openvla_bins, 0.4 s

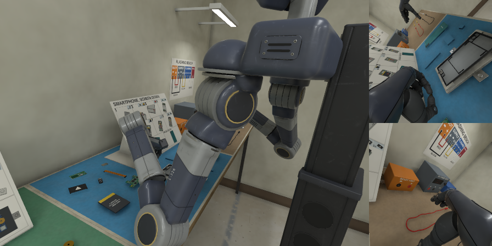R 159 5 1148, -23 80 55, -26 -60 76, 96, tips 15 -12 123, 21 106 124, 4 106 125, -13 107 122, -28 104 102. L -130 161 775, -19 89 41, -46 28 -84, 0, tips 18 -36 106, 19 -54 108, 7 -45 64, -10 -43 57, -22 -41 52. Base. Camera 434, 8 -96 -28

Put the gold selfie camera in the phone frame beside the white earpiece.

128 128 128 128 128 128 255 128 128 128 128 128 128 128 128 128 128 128 128 128 128 128 167 144 159 103 127 109 0 128 128 128 128 128 128 128 128 128 128 128 128 128 128 128 128 128 128
